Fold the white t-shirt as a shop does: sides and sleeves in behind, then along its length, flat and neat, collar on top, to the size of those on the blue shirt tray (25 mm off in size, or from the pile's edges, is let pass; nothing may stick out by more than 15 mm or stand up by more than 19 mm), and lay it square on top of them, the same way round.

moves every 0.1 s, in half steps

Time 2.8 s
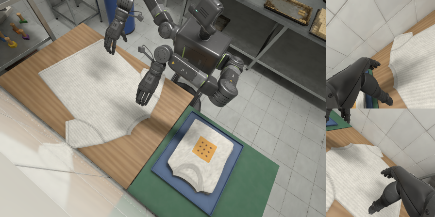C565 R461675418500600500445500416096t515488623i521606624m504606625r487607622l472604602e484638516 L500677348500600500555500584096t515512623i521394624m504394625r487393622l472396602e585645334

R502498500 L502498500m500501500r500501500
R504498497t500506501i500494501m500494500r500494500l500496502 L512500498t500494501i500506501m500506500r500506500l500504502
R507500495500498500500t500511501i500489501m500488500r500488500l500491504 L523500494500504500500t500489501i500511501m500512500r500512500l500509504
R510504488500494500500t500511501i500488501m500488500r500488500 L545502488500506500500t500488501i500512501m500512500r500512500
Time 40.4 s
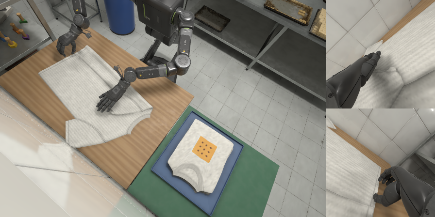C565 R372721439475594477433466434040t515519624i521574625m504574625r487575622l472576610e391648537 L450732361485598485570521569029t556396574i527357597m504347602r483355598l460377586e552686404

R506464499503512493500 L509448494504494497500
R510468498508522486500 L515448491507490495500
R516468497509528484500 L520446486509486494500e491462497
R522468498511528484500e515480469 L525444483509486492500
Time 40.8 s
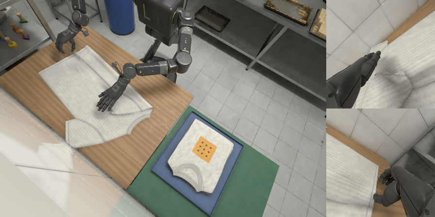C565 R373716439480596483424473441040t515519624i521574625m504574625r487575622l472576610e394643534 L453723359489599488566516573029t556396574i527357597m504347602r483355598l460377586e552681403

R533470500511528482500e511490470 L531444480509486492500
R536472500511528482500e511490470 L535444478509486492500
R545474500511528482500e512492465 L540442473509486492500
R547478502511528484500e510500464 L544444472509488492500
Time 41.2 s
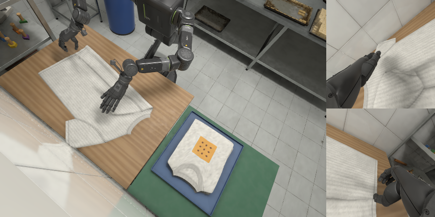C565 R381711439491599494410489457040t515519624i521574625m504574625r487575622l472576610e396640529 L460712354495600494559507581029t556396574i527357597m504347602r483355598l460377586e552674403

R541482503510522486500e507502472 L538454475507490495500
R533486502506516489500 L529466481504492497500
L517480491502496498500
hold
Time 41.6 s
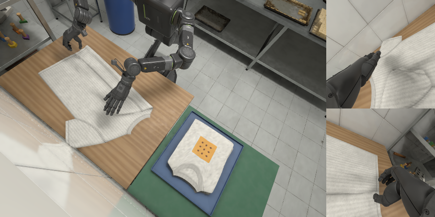C565 R387709440497600498406496466040t515519624i521574625m504574625r487575622l472576610e398640525 L465706351498600497555504583029t556396574i527357597m504347602r483355598l460377586e553670403

R500496502
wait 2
R502498502
hold
Lt510507504i499505505m500502502
Lt522532521i497511512m500513512r500505506l500501501
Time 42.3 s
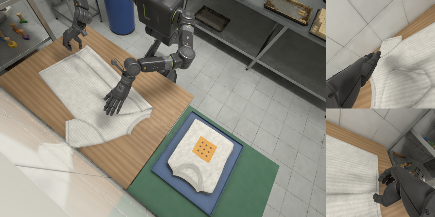C565 R387709440497600498406496466040t515519624i521574625m504574625r487575622l472576610e398640525 L465706351498600497555504583030t558397575i527358598m504347602r483355598l460377586e552670403

Lt514562538i495526521m500524516r502516514l503505506
Lt480585545i495527519m500538519r504527519l507510510
Lt442586530m500532512r504530517l510515514
Lt450553513i499512505m500521506l507510509
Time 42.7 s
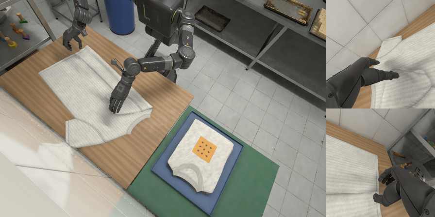C565 R387709440496600498406496466040t515519624i521574625m504574625r487575622l472576610e398640525 L465706351498600497555504583070t562469619i522387621m504380622r486377615l465384594e552670403

Lt466528500r501512504l504506505
Lt487512497l502504503
Lt493507498
B506498500
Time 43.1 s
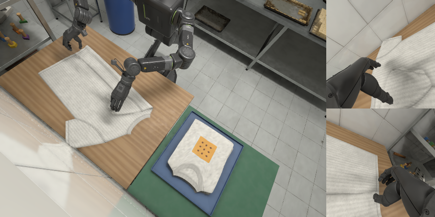C565 R387709440497600498406496466040t515519624i521574625m504574625r487575622l472576610e398640525 L465706351498600497555504583096t517510624i521398625m504393625r487393621l471394601e552670403

B515495500
B527491500
B537487500
B546485500
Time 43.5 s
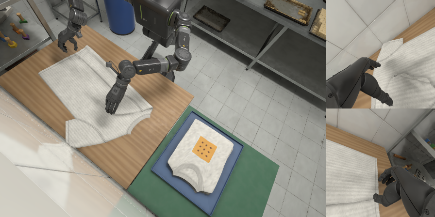C565 R379708434496600498406496466040t515519624i521574625m504574625r487575622l472576610e389640518 L457706345497600497555504583096t515513623i521398625m504393625r487393621l472395602e544670397

B551483500
B555482500
B555481500
R503496504500502500500 B553482500
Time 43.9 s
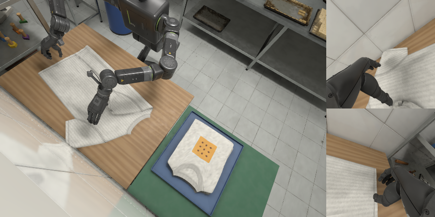C565 R359709419497600498406496466040t515519624i521574625m504574625r487575622l472576610e370640504 L438707330498600497555503583096t515513623i521398625m504393625r487393621l472395602e525670382

B550483500
B544485500
B537487500
B527491500
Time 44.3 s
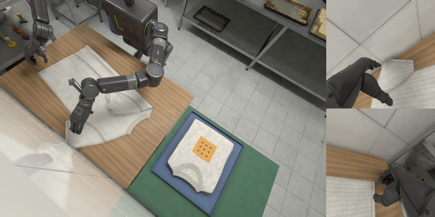C565 R344709407497600499406496466040t515519624i521574625m504574625r487575622l472576610e354640492 L423706318498600497555503583096t515513623i521398625m504393625r487393621l472395602e509670370

B517495500
hold
hold
hold
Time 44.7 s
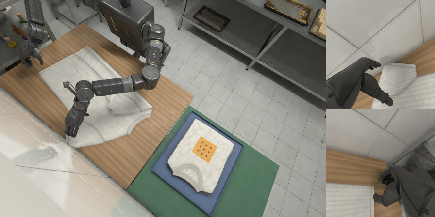C565 R340709404497600499406496466040t515519624i521574625m504574625r487575622l472576610e351639489 L418706315498600497555504583096t515513623i521398625m504393625r487393621l472395602e506670367

hold
hold
hold
hold
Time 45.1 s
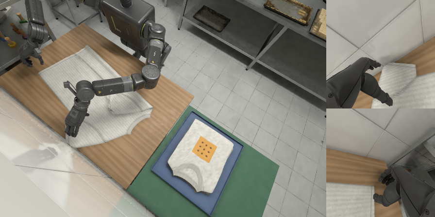C565 R340709404497600499406496466040t515519624i521574625m504574625r487575622l472576610e351640489 L418706315498600497555503583096t515513623i521398625m504393625r487393621l472395602e505670367

hold
R503498504t500501500m500499500r500498500 L502498502t500499500i500499499m500502500r500502500l500501501
R500502502t500503500l500498500 L500504500t500493502i500504500m500508501r500507500l500505503
R498508502t500511498i500495499m500497499r500498500 L500508500t500488502i500509500m500513501r500512500l500509505
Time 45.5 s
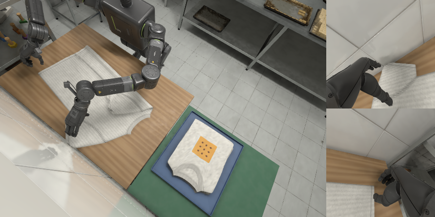C565 R340709404497600498406496466039t515520624i521574625m504574625r487573622l472576610e351640489 L418707315498600497555504583096t515511623i521402626m504396625r487396621l472397603e505670367

R498510502t500501500i500500501m500499500 L500510498t500486501m500512500r500513500
R499510504t500508499i500496500m500497500 L500512498m500511500r500513500l501509504
R499512504t500496501i500500501m500499501 L499514496i500506499m500511500r500513500l501510503
R499514504 L497514496i500509500m500512500r500512500l500511502
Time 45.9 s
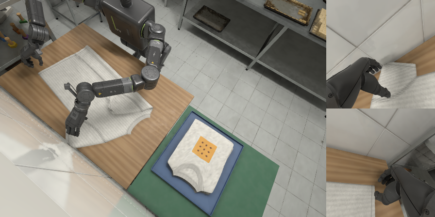C565 R339711404496600499406496466030t515527624i521571625m504571625r487572622l472574610e350641489 L418709314498600497555503583072t515497627i521409626m504410626r487411621l472407608e505672367

R499514504i500501500 L497516494t500498498i500510500m500512500r500511500l500511501
R499514504 L497516494t500492500i500510500m500505500r500505500l500510500
R499514504 L497518494t500489500i500509500m500505500r500504500l500504500
R501514504 L497516494t500489500i500505500m500504500l500503500
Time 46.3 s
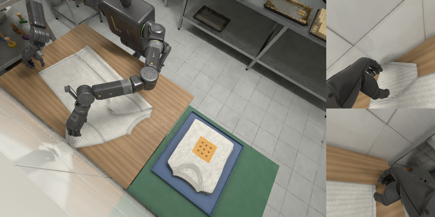C565 R339715405497600499406496466034t515522624i521571625m504571626r487572622l472574610e350642489 L417713313498600497555504583052t515490625i521423626m504422626r487423621l473422609e504674367

R501514504 L497518492t500499500i500503500m500502500
R500514502 L497516492t501489499i500508499m500505499
R498516502 L495518493t500496500i500501500m500501500
R500516502 L495516493t500491499i500503499m500502499
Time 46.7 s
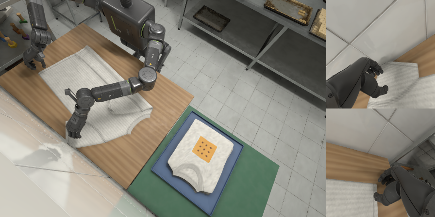C565 R339718405497600499406496466034t515522624i521572625m504571626r487572622l472574610e349643488 L416717311498600497555504583037t515480624i521429625m504427625r487425621l472423609e502675367

R500516502 L495518493t500501500i500496500m500498500
R502516502 L495518493
R502516502 L494518491
R502516502 L494518491
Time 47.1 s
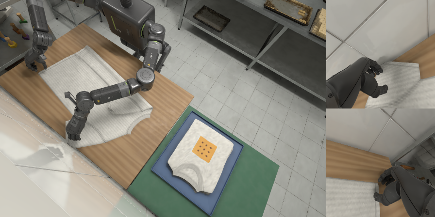C565 R339722405497600499406496466034t515522624i521572625m504571626r487572622l472574610e349645487 L414721309498600497555504583040t515480624i521426625m504425625r487425621l472423609e499678368

R500516502 L494518489
R500516502 L494520489
R500516502 L492520489
R502516502 L494518489
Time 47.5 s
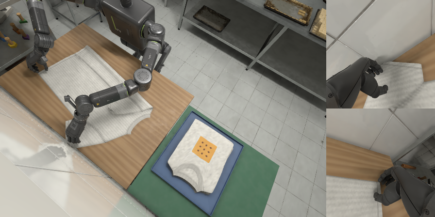C565 R339725405497600499406496466034t515522624i521572625m504571626r487572622l472574610e349646486 L413725306498600497555503583040t515481624i521425625m504425625r487425621l472423609e496680369

R502514502 L494516491
R502510502 L497510492
R502506502 L497506496
hold
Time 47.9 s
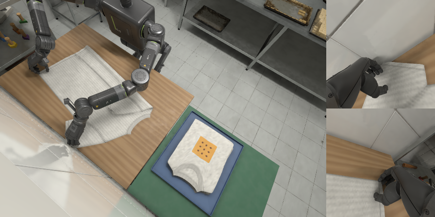C565 R339728405497600499406496466034t515522624i521572625m504571626r487572622l472574610e349647486 L412728305498600497555503583040t515481624i521425625m504425625r487425621l472423609e493681369

L500500502
hold
L502498502
R500498500
hold
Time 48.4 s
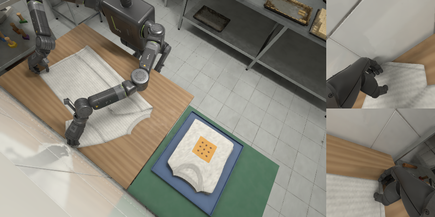C565 R339728405497600499406496466034t515522624i521572625m504571626r487572622l472574610e348647485 L412728305498600497555504583040t515481624i521425625m504425625r487425621l472423609e493681369

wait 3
L502498502
R502500502 L502500502
R502504502 L502504502
R502506502 L502504502
R500506502 L502504502
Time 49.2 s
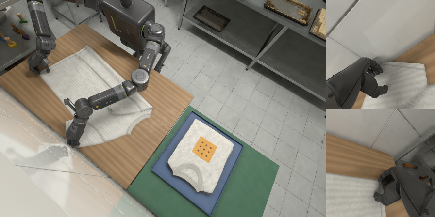C565 R339729405497600499406496466034t515522624i521572625m504571626r487572622l472574610e348648485 L412729304498600497555504583040t515481624i521425625m504425625r487425621l472423609e493682369

R500504502 L502504502
R500504502 L503506504
R502504502 L502506502
R502504502 L502504502
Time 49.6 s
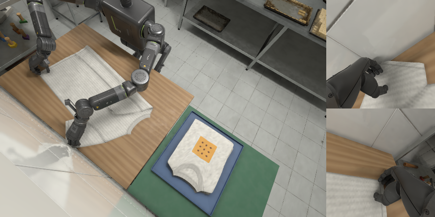C565 R339730405497600499406496466034t515522624i521572625m504571626r487572622l472574610e348649485 L412730305498600497555504583040t515481624i521425625m504425625r487425621l472423609e493682369

R502504502 L500504502
R500504502 L501504504
R500504500 L503506504
R502504500 L502506502
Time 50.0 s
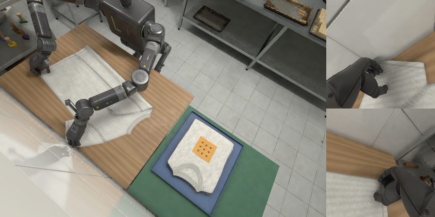C565 R339731405497600498406496466034t515522624i521572625m504571626r487572622l472574610e348649484 L412731305498600497555504583040t515480624i521425625m504425625r487425621l472423609e493683369

R502498502 L500498502
hold
hold
L502498502t500501500
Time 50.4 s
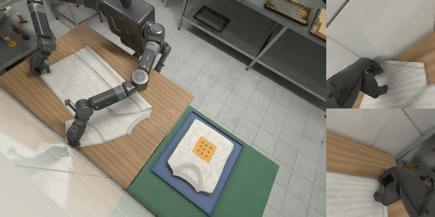C565 R339731405497600499406496466034t515522624i521572625m504571626r487572622l472574610e348649484 L412731305498600497555503583040t515481624i521425625m504425625r487425621l472423609e493683370

hold
Lt501501501
Lt501502501
hold
L502500502
R500502500 L502502502
L502504502
R500504502t500499501
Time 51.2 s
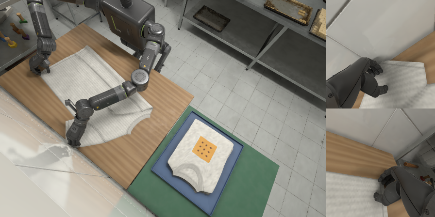C565 R339731405497600498406496466034t515522624i521572625m504571626r487572622l472574610e348649484 L412731305498600497555504583040t515481625i521425625m504425625r487425621l472423609e493683369

Lt500502500
L502506502
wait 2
R502506502t500504500i500497500m500496500r500496500l501498500 Lt500498500i500503500m500503500r500503500l500502500
R504506501t500506500i500495500m500494500r500495500l501496500 L503506504t500496500i500505500m500505500r500505500l500504500
R507504503t500507499r500495500l500496500 L505506505t500495500r500505500l500504500
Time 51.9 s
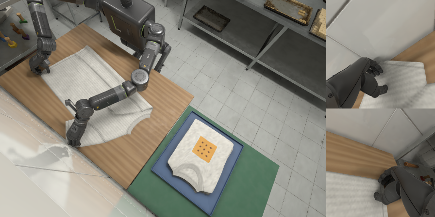C565 R339731405497600498406497466029t515524625i521569625m504568626r487569622l473572610e348649484 L412731305498600497555503583036t515479624i521428625m504427625r487427621l472425609e493683370

R507504503t500507499i500495500m500494499r500494500l500496499 L505506505i500505500m500505500r500505500l500504500
R505504503t500506500i500495500m500494500r500494500l500495499 L505506505t500496500i500505500m500505500r500505500l500505500
R505504503i500495500m500494500r500494500l500495500 L505506505t500496500i500505500r500505500l500505500
R507504505t500504500i500495500m500495500r500494500l500495500 L505506507t500496500i500505500m500505500r500505500l500505500
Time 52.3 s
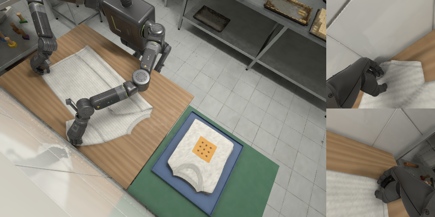C565 R340731405497600498406497466017t514530625i521563625m504561626r487562622l472566609e348649484 L413731306498600497555504583026t515475624i521434625m504433625r487433621l472430609e494683369

R507506505t501506500i500495500m500494500r500494500l500496500 L505506507t500496500i500505500m500505500r500505500l500505500
R507504505t500506500i500495500m500494500r500494500l500495500 L505508507t500496500i500505500m500505500r500505500l500506500
R507504505t500505500i500494500m500494500r500494500l500495500 L507506505t500496500i500506500m500505500r500505500l500506500
R507506505t500506500i500494500m500494500r500494500l500495500 L507506505t500496500i500506500m500505500r500505500l500506500
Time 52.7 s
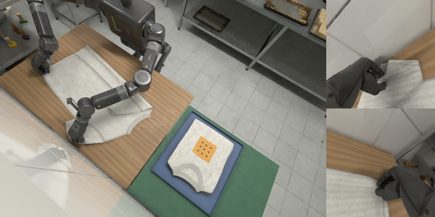C565 R341731406497600498406496466005t515536625i521557626m504554626r487555622l472560609e348649484 L413731307498600497555504583015t515470624i521439626m504439625r487440622l472437609e496683369

R507506505t500506500i500494500m500494500r500494500l500495500 L505508507t500496500i500506500m500505500r500505500l500506500
Rt500507499i500494499m500494499r500494499l500495500 L505508507t500496500i500506500m500505500r500505500l501506500
R505504503t500508499i500493498l500495500 L505508507t500496500i500507499m500505500r500505500l501506500
Rt500506499i500497499m501498499l501494500 L505508507t500496500i500507499m500505500r500505500l500506500
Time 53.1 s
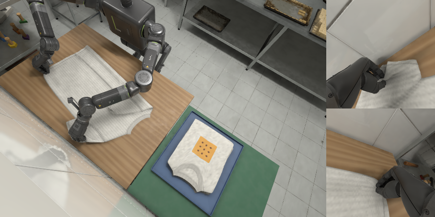C565 R342731406497600498406496466000t515539625i521551626m503550626r487548622l472555609e349648484 L414731308497600497555504583006t515466624i521445626m504444625r487445622l472444610e498683368

R503506504t502516494i499493497m501494497r500499500l501495500 L505506505t500496500i500506499m500505500r500505500l500506500
Rt503528487i499487494m501490495 Lt500495500i500505499m500505500r500505500
Rt504534482i498484492m501488494 Lt500495500m500505500r500504500
L503508504t500497500i500503499m500503500
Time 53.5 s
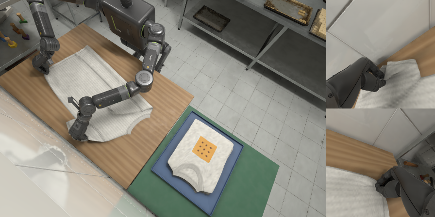C565 R342732406496600498406496466000t516543624i524549625m502549625r487547621l473549609e349648484 L414731308497600497555504583000t515464625i521449626m504449626r487451622l472450610e498683368

Rt504526485i495486493 Lt502485495i499510496m500504498
R502502502t505517490 L505508503t503472488i498517492m500508495
Rt505517490i497487494 Lt505464482i497521490m501510494
R500504502 Lt504465483
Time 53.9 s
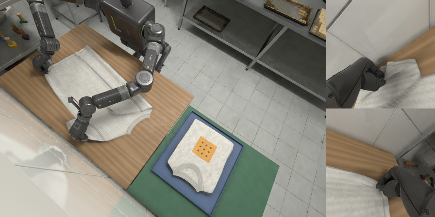C565 R342732406497600498406496466000t513556619i520547624m503544624r487547621l473549609e349648484 L414731308498600497555504583000t515462625i522449626m504451625r487453622l472451610e499683368

hold
Ri498486493 L500506502
hold
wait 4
R503502504502498500500 L503502506
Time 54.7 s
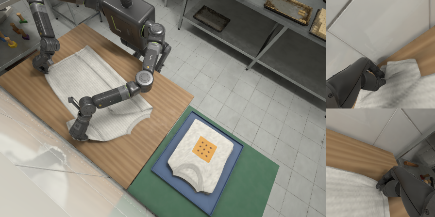C565 R342732406496600498406496466000t513556619i520547624m503544624r487547621l473549609e349649484 L414731308498600497555504583000t516462625i523449626m506451625r487453622l472451610e499683368

R503500504502496500500 L505498507
R505496507500492502500 L510490510498502500500
R508492509500490502500 L513480514496504503500
R508488511499488504500i499486493 L517470517494506503500
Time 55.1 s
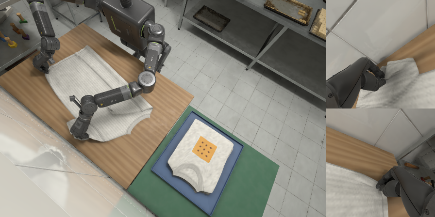C565 R343731407496600499408496461000t513556619i520547624m503544624r487547621l473549609e348648486 L416729310497600496556505582000t516462625i523449626m506451625r487453622l472451610e502683368

R510484510499486504500 L520464521495508505500
R510482512499486504500 L522464522494508503500
R512482512499486504500 L522464522496506503500
R512482512497486505500 L525462524496506503500
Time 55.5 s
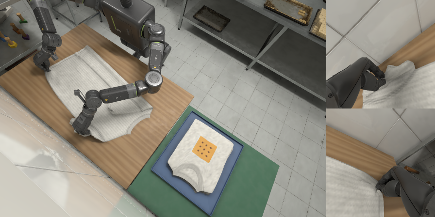C565 R345728409493600497412492453000t513556619i521547624m503544624r487547621l473549609e348646490 L420723314495600492560510579000t516462625i523449626m506451625r487453622l472451610e510681367

R512480512497486505500 L527460526497506505500
R513482514498488502500 L527460528495508505500
R513480514498486502500 L527460528495508505500
R513482514496486503500 L530462529494506503500
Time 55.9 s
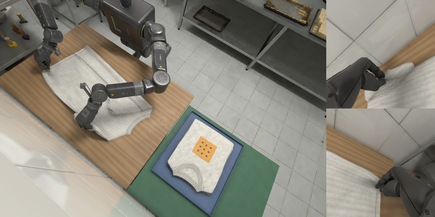C565 R347725411491599495417490445000t513556619i521547624m503544624r487547621l473549609e347645494 L425715319491599489563514576000t516462625i523449626m506450625r487453622l472451610e519679367

R515482514497486505500 L532462529496506503500e545484504
R515482516497488505500 L532462531497506505500e546484506
R515482516498488502500 L534464531497508505500
R515482516498486502500t503500500i500496499m501503500r500504500l500504500 L534466533497508505500
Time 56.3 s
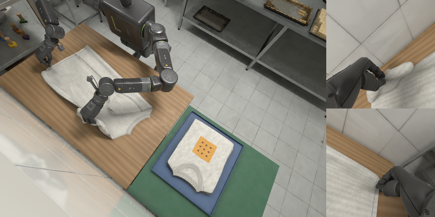C565 R350721414489599492422486438000t513556619i521547624m503544624r487547621l473549609e347644500 L431708324488598486566518573000t516462625i523449626m506450625r487453622l472451610e529677368

R515486518498486502500t502496502i501498500 L534470533496506503500
R513488516496486503500t501491502i501500500m501504501 L530474531497506505500
R513490514496488503500t499488503i501501500m500504502 L528480530497506505500
R510492512498492502500 L523486524
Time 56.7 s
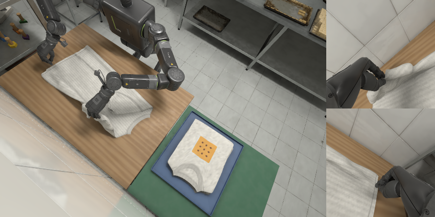C565 R352720416488599489428484433000t514553619i523549625m504546623r487551621l473553609e346644505 L436704330485598485568522570000t516462625i523449626m506450625r487453622l472451610e537676370

R508494509498494502500t498492502i501500500m499504502 L517490517498504500500
Rt498493501i501501500 L510494508498502500500
Rt497493501
Ri501502501
Rt496493502i502503501m499505503
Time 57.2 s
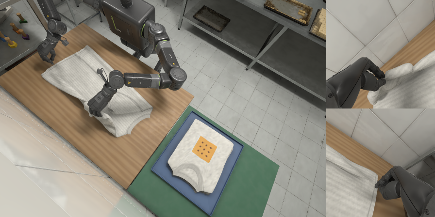C565 R353719417488599488430483431000t514552617i524547625m504545623r487551621l473553609e346644507 L438703331484597484569523569000t516462625i523449626m506450625r487453622l472451610e540676371

Rt496493501
Ri502504501
Rt495493501
L500500502
hold
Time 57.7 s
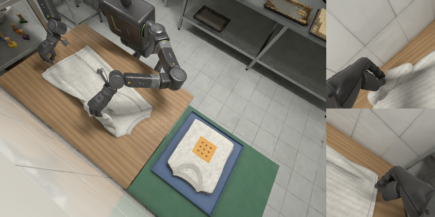C565 R353719417488599488430483431000t514551616i524547624m504544623r487551621l473553609e346644507 L438703331484597484569523569000t516462625i523449626m506450625r487453622l472451610e540676371

Rt495493502
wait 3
R499498496500504500500i503506502m498506503
R496498491502508498500t495487503i503510503m498511504r500506501l499505501
R493498481501512496500t495475504i504520504m497522505r500511501l498514501 L500498502
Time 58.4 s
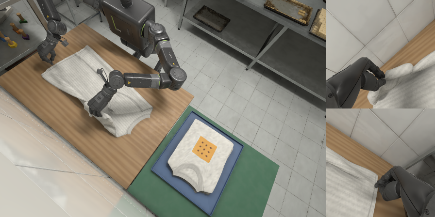C565 R352719416488599489428484432000t514550616i526550626m503546624r487552622l473554609e346643505 L438703332484597484569523569000t516462625i523449626m506450625r487453622l472451610e540676371

R490500475503516495500t495466503i502526504m497528504r499522501l500523500
R487500474503520495500t499475501i499522502m500521500r500516500
R487500474503522495500t501487501i497515500l501511499
R489500473503522495500t503496502i497508500m502505499r501507499l501505499
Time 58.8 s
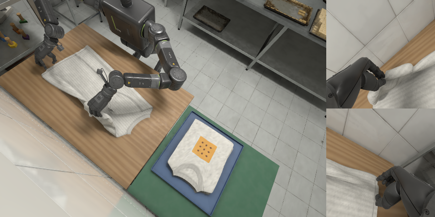C565 R350719411490599492420488441041t510517620i526573630m501574627r487572622l472576610e348642497 L438704331484597484569523569000t516462625i523449626m506450625r487453622l472451610e540676371

R490502475503522495500t502500502i499504499m502502499 L500496502
R490504479503522495500i498505498
R491504481503522495500t502500501i498503498
R491504485503522495500t502500501i498504498e506512464
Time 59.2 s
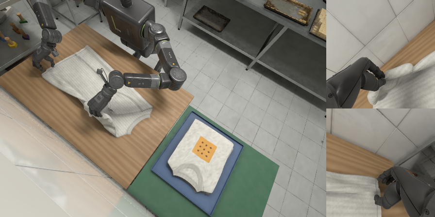C565 R348720407492600496413491452044t512517622i523576629m503576626r488577622l473579609e350641489 L438703331484597484569523569000t516462625i523449626m506450625r487453622l472451610e540676371

R492504487501522496500i499502498e501518471
R492506489501518496500t501501501i500498498e497522480
R494508491501514496500i500498499e497524480
R495514495502510498500t501501501i499498499m501500499
